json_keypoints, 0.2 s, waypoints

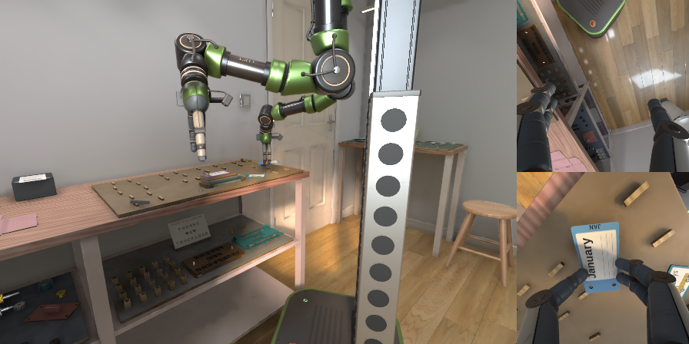R 392 -323 59, 0 0 -100, -42 91 0, 39, tips 0 -30 146, 12 26 147, -12 26 146. L 321 392 213, 0 0 -100, -58 82 0, 126, tips 0 75 145, 12 -74 147, -12 -74 147. Base. Camera -19 923 295, 33 -92 -22, -94 -34 -3
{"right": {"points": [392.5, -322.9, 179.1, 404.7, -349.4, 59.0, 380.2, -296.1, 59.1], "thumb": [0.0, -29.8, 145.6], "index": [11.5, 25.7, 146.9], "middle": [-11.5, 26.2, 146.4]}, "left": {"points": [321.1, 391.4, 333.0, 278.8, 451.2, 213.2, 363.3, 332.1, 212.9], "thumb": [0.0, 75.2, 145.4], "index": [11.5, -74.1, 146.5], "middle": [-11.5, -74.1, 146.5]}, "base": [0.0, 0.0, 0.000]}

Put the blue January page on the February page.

{"right": {"points": [394.2, -319.7, 195.0, 403.7, -339.3, 75.0, 384.3, -299.7, 75.0], "thumb": [0.0, -25.7, 144.7], "index": [11.5, 22.2, 145.3], "middle": [-11.5, 23.3, 145.6]}, "left": {"points": [320.9, 391.5, 333.0, 278.5, 451.3, 213.2, 363.1, 332.2, 212.9]}, "base": [0.0, 0.0, -0.001]}
